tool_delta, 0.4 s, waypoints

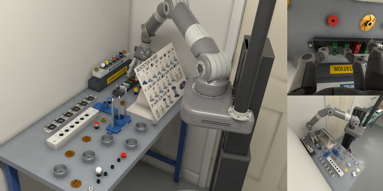R 34 998 1883, -13 99 -2, -49 -8 -87, 9, tips 0 -18 175, 30 94 177, 0 14 178, -30 95 177. Base. Camera 1903, 3 53 85, 100 -6 0

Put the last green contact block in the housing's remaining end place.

R501500502500500499491t500507498i500500500m500489496r500501499 B500500500
